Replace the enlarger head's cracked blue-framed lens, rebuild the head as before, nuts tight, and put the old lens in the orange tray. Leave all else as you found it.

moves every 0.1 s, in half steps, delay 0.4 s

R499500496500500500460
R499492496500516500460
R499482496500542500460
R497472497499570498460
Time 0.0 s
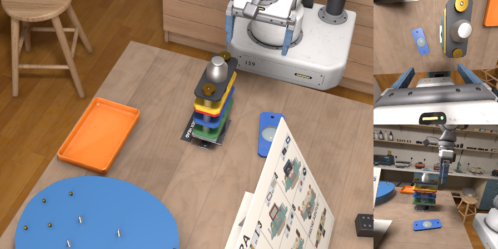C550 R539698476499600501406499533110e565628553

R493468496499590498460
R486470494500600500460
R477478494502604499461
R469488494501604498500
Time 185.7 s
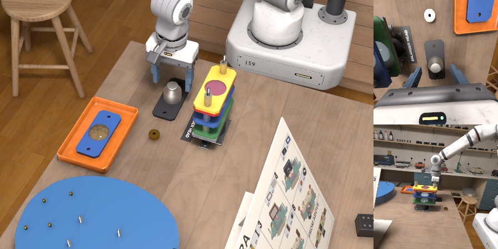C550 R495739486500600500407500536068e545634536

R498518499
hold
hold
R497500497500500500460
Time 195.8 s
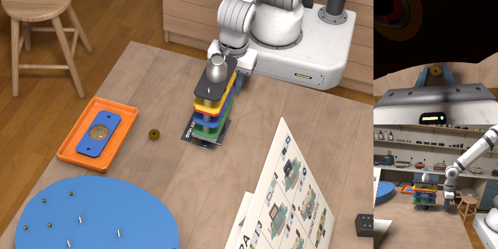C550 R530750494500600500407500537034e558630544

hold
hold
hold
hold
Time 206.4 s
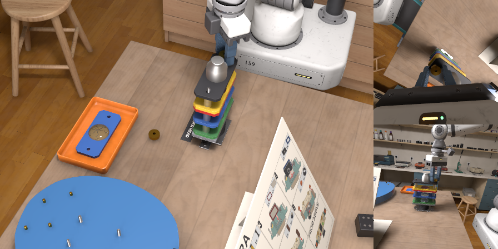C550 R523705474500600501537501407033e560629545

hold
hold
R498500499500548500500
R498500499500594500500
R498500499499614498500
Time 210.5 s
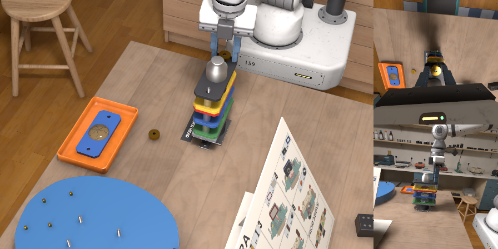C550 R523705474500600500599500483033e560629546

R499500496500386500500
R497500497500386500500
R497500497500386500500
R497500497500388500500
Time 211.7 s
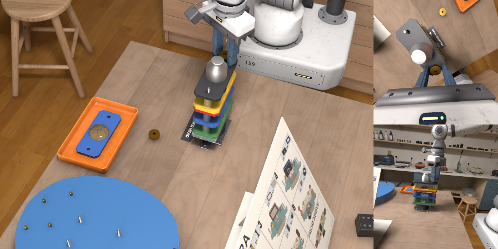C550 R523705474500600500430500571033e560629546

R499500496500386500500
R499500496500386500500
R497500497500386500500
R497500497500388500500
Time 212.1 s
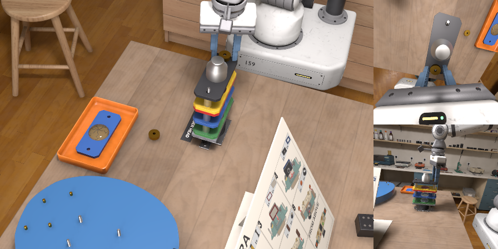C550 R523705474500600500400500495033e560629546

R497500497500388500500
R499500496501386502500
R499500496500386500500
R499500496500386500500
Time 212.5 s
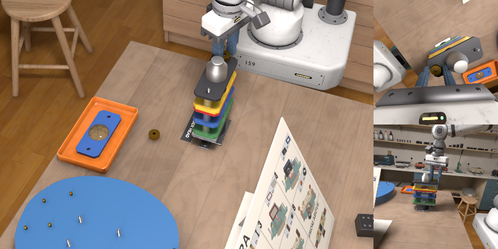C550 R523705474500600500438500421033e560629546

R497500497498394501467
R497500497498434501500
R497498497500476500500
hold
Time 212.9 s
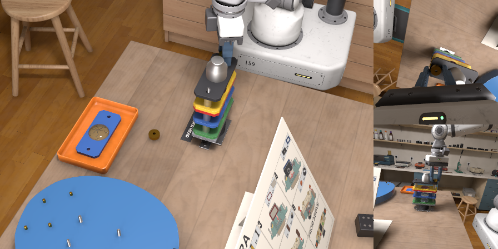C550 R523705474500600501518501402033e560629545

hold
hold
R498498499500548500500
R498498499500596500500
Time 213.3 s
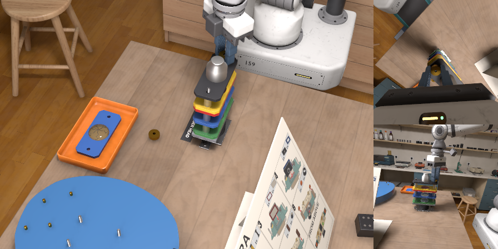C550 R523705474500600500555500417024e560629546

R498498499502612499500
R498498499502614499500
R498498499499614498500
R498498499499614498500
R498498499501614498500
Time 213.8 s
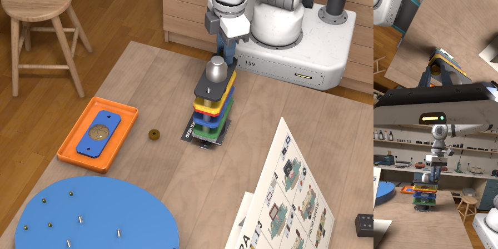C550 R523705474500600500524500403023e560629546

R498498499502614499500
R498498499502614499500
R498498499501614498500
R498498499501614498500
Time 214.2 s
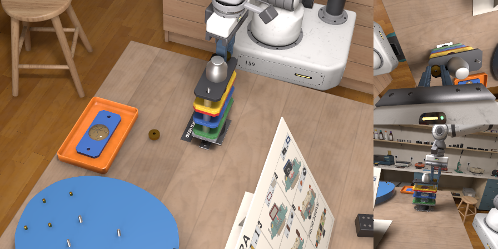C550 R523705474500600500443499418023e560629546

R498498499501614498500
R498498499501614498500
R498498499501614498500
R498498499499612498500
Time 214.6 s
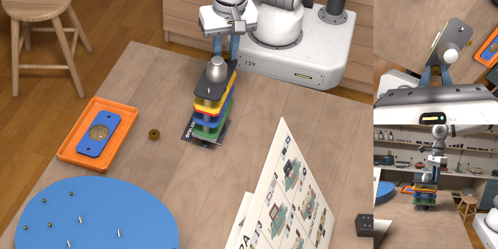C550 R523705474499600500403499477023e560629546

R498498499499612498500
R498498499499614498500
R498498499499614498500
R498498499499614498500
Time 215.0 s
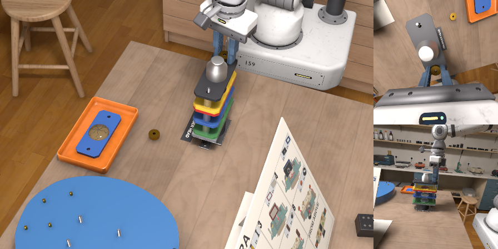C550 R523705474500600500425499567023e560629546

R498498499499614498500
R498498499499614498500
R498498499501614498500
R498498499502614499500
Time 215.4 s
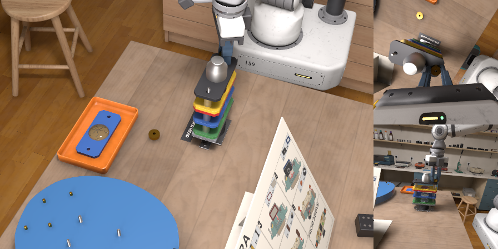C550 R523705474500600500500500600023e560629546

R498498499502612499500
R498498499502612499500
R498498499502606499510
R498498499499568498500
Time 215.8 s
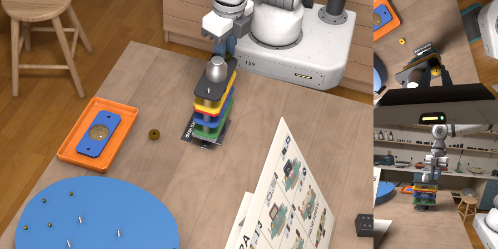C550 R523705474500600500575500566023e560629546

hold
R497500497502504499500
hold
hold
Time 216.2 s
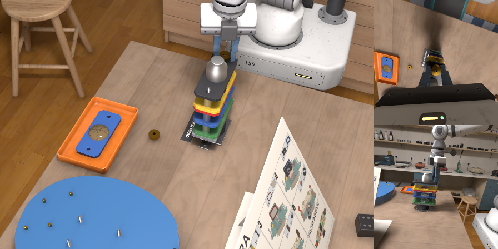C550 R523705474499600500600501490023e560629546

hold
R499500496500452500500
R499500496500406500500
R499500496500388500500
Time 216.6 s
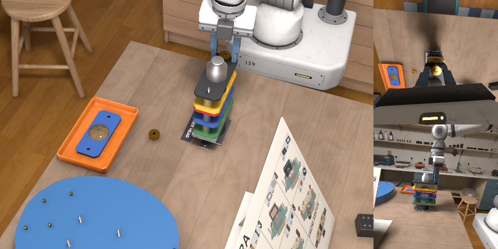C550 R523705474500600500598500479033e560629546

R497500497500386500500
R497500497500386500500
R497500497500386500500
R499500496500386500500
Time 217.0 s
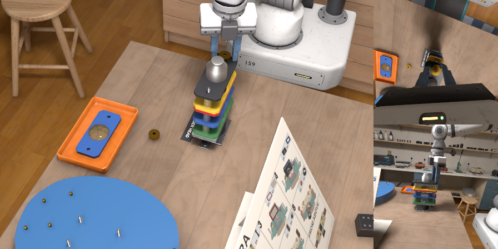C550 R523705474500600500599500513033e560629546

R499500496500388500500
R497498497500388500500
R497498497500386500500
R497500497500386500500
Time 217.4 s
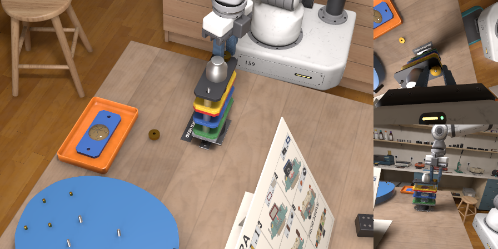C550 R523705474500600500556500583033e560629546

R499500496500386500500
R499500496500388500500
R497500497500388500500
R497500497500386500500
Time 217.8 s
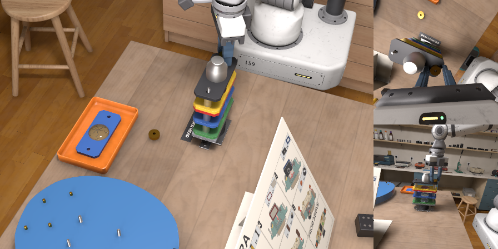C550 R523705474500600500486500599033e560629546

R497500497500386500500
R499500496500386500500
R499500496500386500500
R497500497500388500500
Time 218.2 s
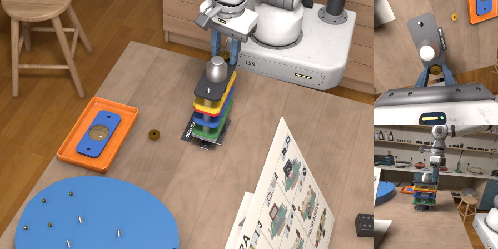C550 R523705474500600500416500555033e560629546

R497500497498388501500
R497500497498386501500
R499498496501386502500
R499498496501386502500
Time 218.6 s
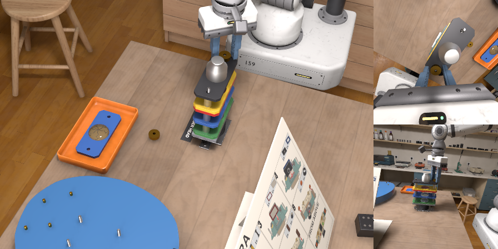C550 R523705474500600500407500463033e560629545

R497500497500386500500
R497500497500388500500
R497500497500396500467
R499500496500434500500
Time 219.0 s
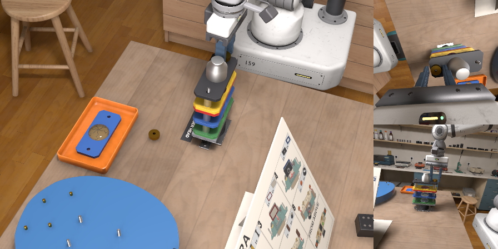C550 R523705474500600500456500410033e560629546

R497500497500476500500
R498500499500496500500
hold
hold
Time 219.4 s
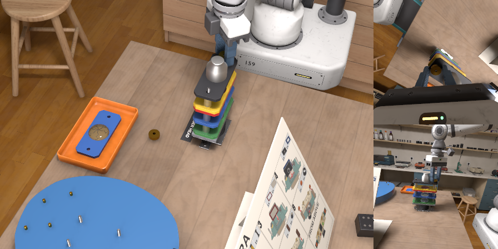C550 R523705474500600500545501411032e560629545

R498500499500548500500
R498500499500594500500
R498500499500612500500
R498500499499614498500
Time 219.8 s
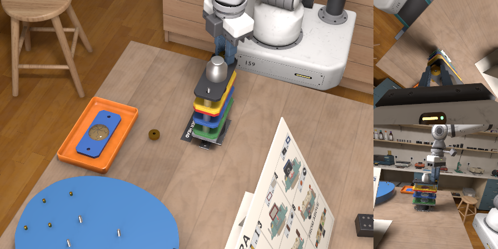C550 R523705474500600500555500416023e560629546

R498500499499616498500
R498500499500616500500
R498500499502616499500
R498500499501616498500
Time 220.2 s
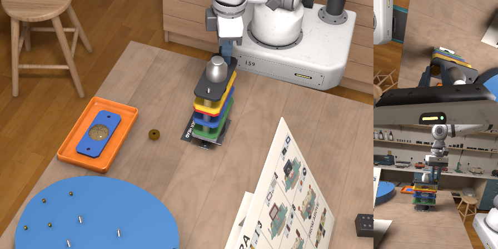C550 R523705474500600500494500400023e560629546

R498500499501616498500
R498500499502616499500
R498500499502614499500
R498500499501614498500
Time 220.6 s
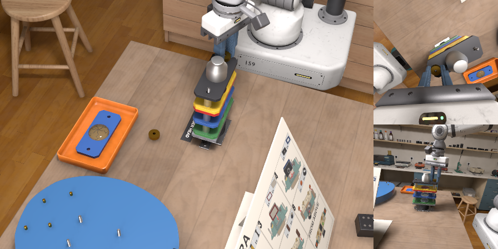C550 R523705474500600500428500431023e560629546

R498500499501614498500
R498500499501614498500
R498500499499614498500
R498500499499614498500
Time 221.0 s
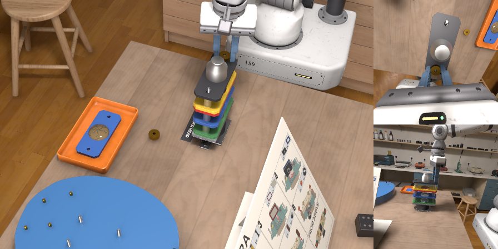C550 R523705474499600500400499509023e560629546

R498500499501614498500
R498500499501614498500
R498500499499614498500
R498500499500614500500
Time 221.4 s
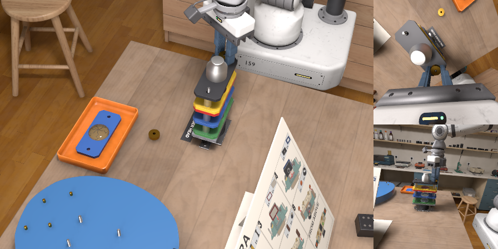C550 R523705474499600500449500586023e560629546

R498500499500614500500
R498500499499614498500
R498500499499614498500
R498500499502614499500
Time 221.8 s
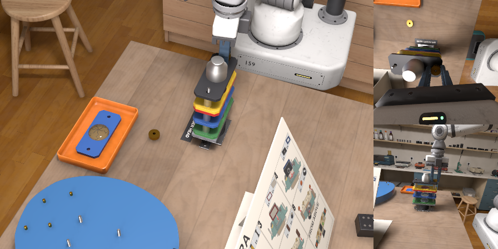C550 R523705474500600500531500595023e560629546

R498500499502614499500
R498500499501606498510
R498500499499566498500
R498500499500524500500
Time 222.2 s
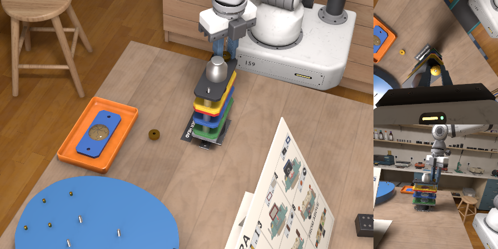C550 R523705474500600500587500549023e560629546

hold
R498500494502500499500
hold
hold
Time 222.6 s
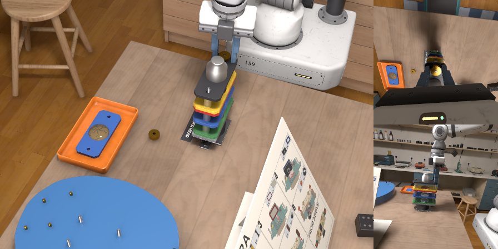C550 R523705474500600500598500480033e560629546

hold
R497500497500454500500
R497500497500406500500
R497498497500388500500
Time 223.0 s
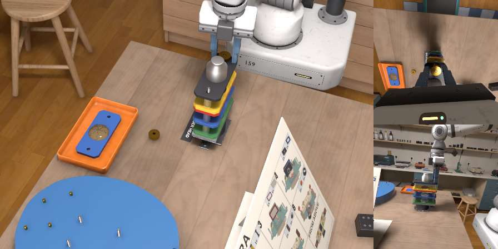C550 R523705474500600500598500479033e560629545

R499498496500386500500
R499500496500386500500
R497500497500386500500
R497500497500388500500
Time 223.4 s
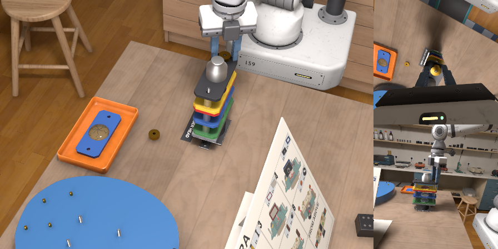C550 R523705474500600500597500523033e560629545

R497500497500388500500
R499500496500386500500
R499500496500386500500
R499500496500386500500
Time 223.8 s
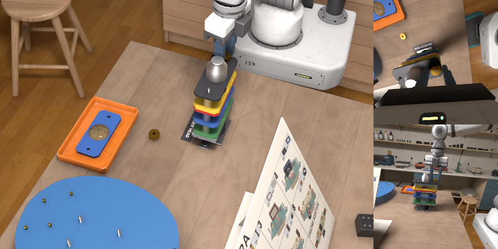C550 R523705474500600500547500588033e560629546

R497500497500386500500
R497500497500388500500
R497500497500388500500
R499500496500386500500
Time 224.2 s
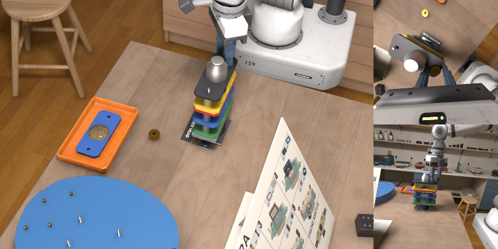C550 R523705474500600500465500594033e560629546

R497500497500386500500
R497500497500386500500
R497500497499388502500
R499498496499388502500
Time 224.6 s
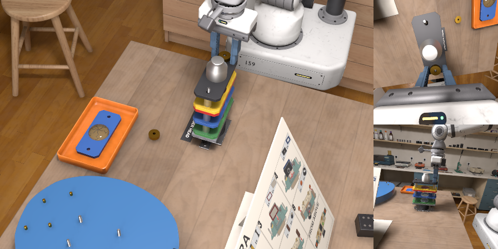C550 R523705474500600500407500536033e560629545

R499498498500386500500
R497500497500386500500
R497500497500386500500
R499500496500386500500
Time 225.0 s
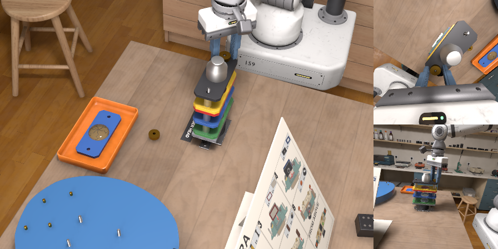C550 R523705474500600500411500454033e560629546

R499500496500388500500
R497500497501388502500
R497500497499394502467
R499500496500432500500
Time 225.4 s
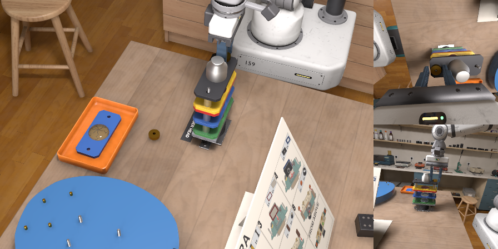C550 R523705474500600500466500406033e560629546

hold
hold
hold
hold
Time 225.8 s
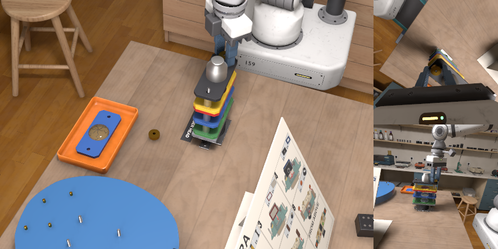C550 R523705474499600500551500414033e560629546

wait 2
R497500497500544500500
R497500497500588500500
R497500497500604500500
R495500497500606500500
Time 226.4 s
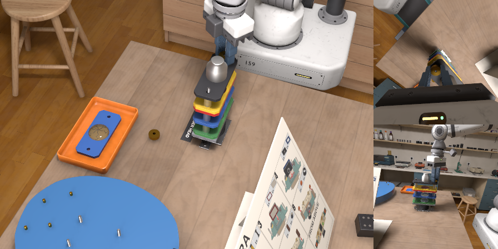C550 R523705474500600501555501416023e560629545

R495500497500606500500
R495500497500606500500
R496500499499606498500
R496500499499608498500
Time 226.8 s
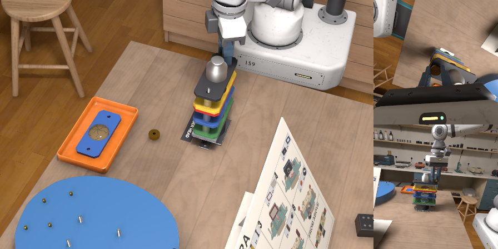C550 R523705474500600500507500400023e560629545

R496500499500608500500
R496500499502606499500
R498500499502606499500
R498500499502606499500
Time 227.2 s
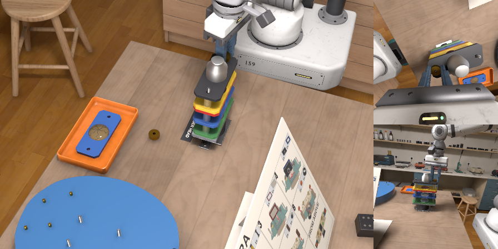C550 R523705474500600500434500425023e560629545

R498500499501606498500
R498500499501608498500
R498500499501608498500
R498500499501606498500
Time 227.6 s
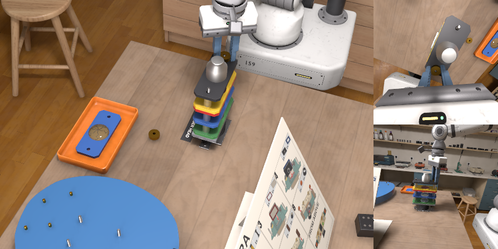C550 R523705474500600500400500495023e560629546

R498500499499606498500
R498500499499608498500
R498500499499608498500
R499500498502608499500
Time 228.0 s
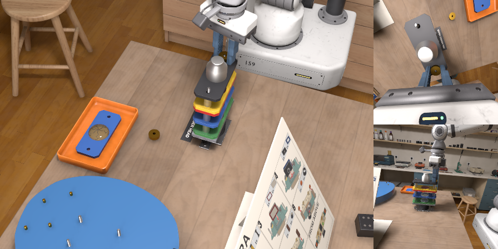C550 R523705474499600500427500568023e560629545

R499500498502608499500
R499500498499608498500
R499500498499610498500
R497500497500602500500
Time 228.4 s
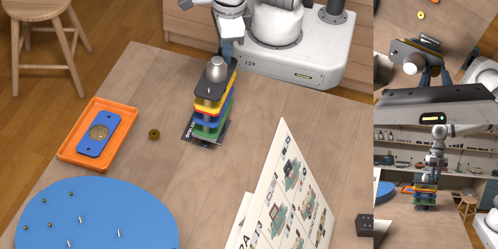C550 R523705474500600500496500600023e560629546

R497500497502566499500
hold
R499500496500508500500
hold
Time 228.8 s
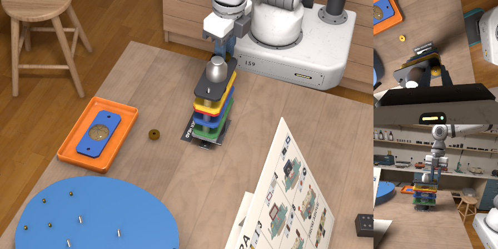C550 R523705474500600500568500573023e560629546

hold
R499500496500502500513
hold
hold
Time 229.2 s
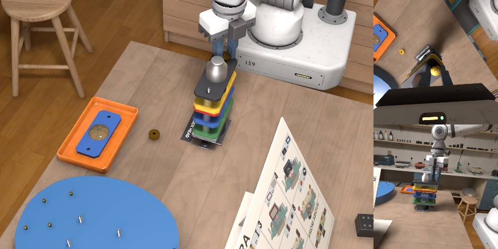C550 R523705474500600500586500552024e560629545

hold
R497496497500502500500
R497486497
R497472497
R497450497
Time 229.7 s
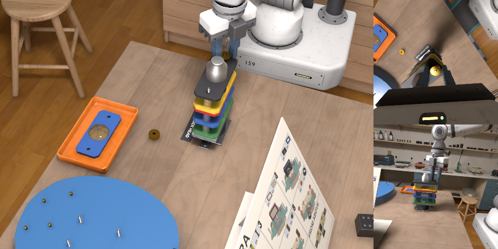C550 R523705474500600500586500551036e560629545

R495432495500494500504
R478432488500462500500
R456446477500430500500
R434488467500416500500
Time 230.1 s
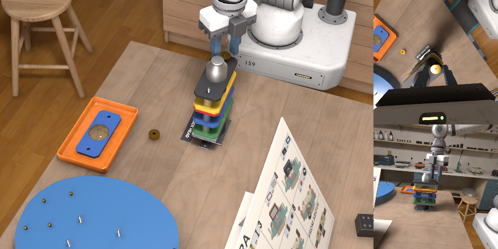C550 R523703474500600500586500550037e560629546

R423532464500414500500
R426562465500416500500
R432576467501418502500
R438582472501418502500
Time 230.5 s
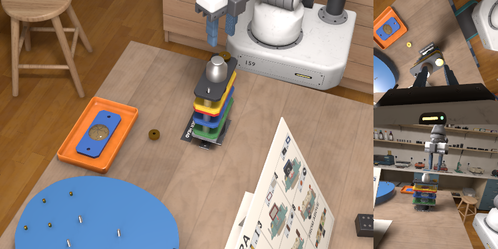C550 R520690473500600500575500566041e558630544

R440582471500418500500
R437582470500418500500
R437582470499418502500
R442586473499418502500
